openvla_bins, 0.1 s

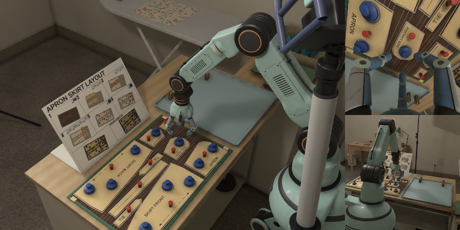R 36 60 1479, 0 75 67, -80 -40 45, 56, tips 0 -36 147, 32 18 146, -31 18 146. Base. Camera 1126, 0 -74 -67

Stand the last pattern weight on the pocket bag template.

136 120 115 128 128 128 101 128 128 128 128 128 128 128 128 128 128 128 128
